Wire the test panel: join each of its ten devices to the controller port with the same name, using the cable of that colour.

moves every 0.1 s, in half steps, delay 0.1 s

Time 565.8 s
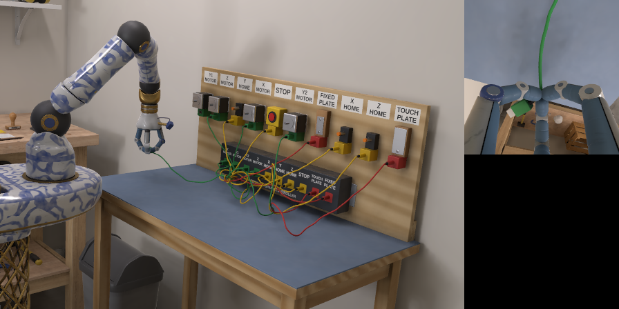C513 R433620764503600503412504453002t500492632i508504632m492505633e427517691

R515430524505544492500
R516432526505546490500
R521434527505548490500
R528440530503548489500
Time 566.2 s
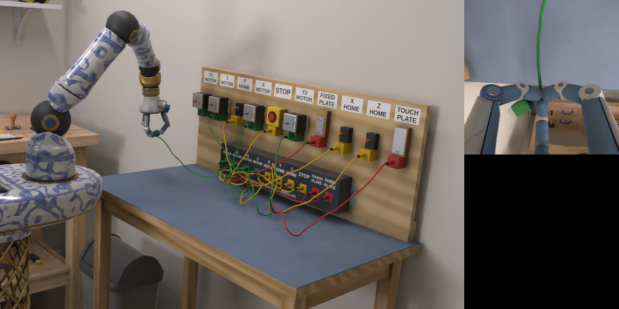C513 R437605769510599505402511484002t500492632i508504632m492505633e419511692

R537450533501546490500
R546464540501542490500
R547476542501538490500
R542486538501534490500
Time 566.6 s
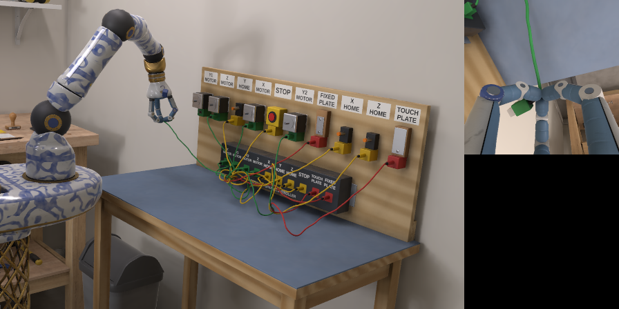C513 R445594776519598502403518518002t500492632i508504632m492505633e416512698

R537492533499528491500
R530496526500518493500
R522498520
R514498510
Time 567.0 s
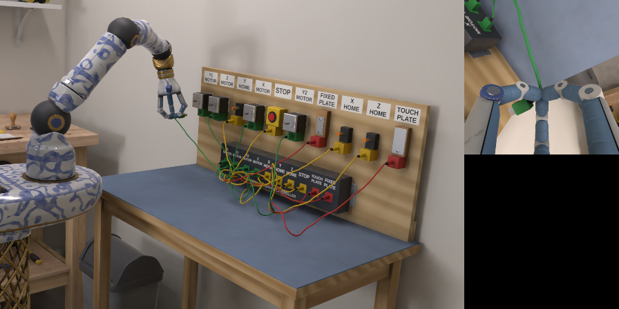C513 R453592783524597497410523537001t500492632i508504632m492505633e418517707

R505498504500500500500
hold
hold
R508496509
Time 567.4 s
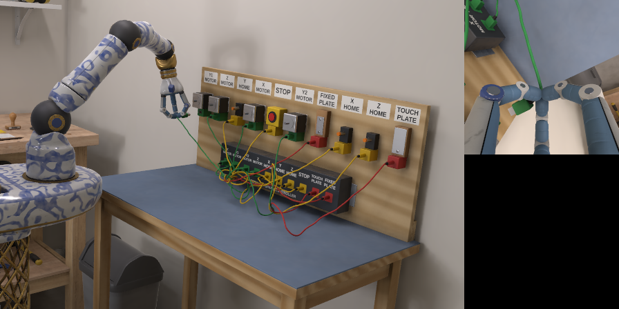C513 R455591784524597497411523538001t500492632i508504632m492505633e419519709

R519494519496500498500
R525494525486502492500
R524494527476504484500
R517494524472506482500
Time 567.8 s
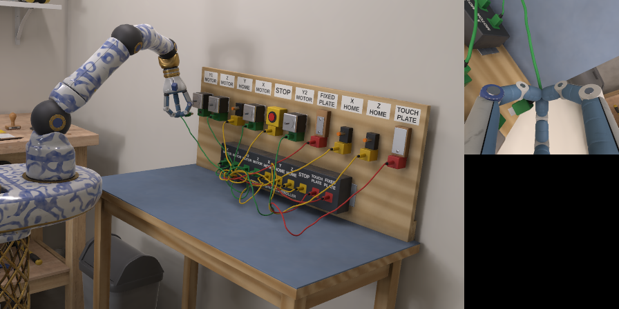C513 R458590787526596492411527537001t500492632i508504632m492505633e419523715

R512496519472504482500
R506498510483502487500
hold
hold
